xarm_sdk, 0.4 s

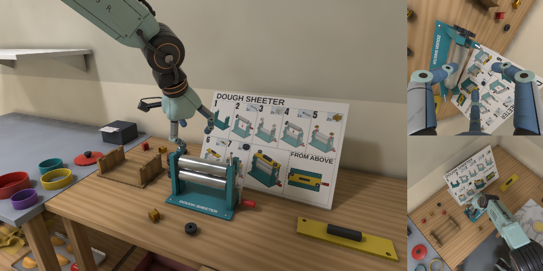R 524 -240 210, 48 -4 -87, 84 -26 48, 70, tips 0 -43 146, 37 21 147, -37 22 147. Base. Camera -35 -432 448, 89 25 -39, 26 -96 -2
arm.set_servo_cartesian([524.3, -240.5, 209.7, 151.4, -5.1, 75.7])
arm.set_gripper_position(419)
arm.move_thumb(0.0, -43.5, 146.3)
arm.move_index(37.0, 21.5, 146.5)
arm.move_middle(-37.1, 21.6, 146.5)
base.move(0.0, 0.0, 0.0)

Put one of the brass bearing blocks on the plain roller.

arm.set_servo_cartesian([529.1, -187.6, 291.7, 139.8, -11.1, 68.4])
arm.set_gripper_position(376)
arm.move_thumb(0.0, -39.9, 146.4)
arm.move_index(32.7, 18.6, 145.7)
arm.move_middle(-32.0, 18.7, 145.7)
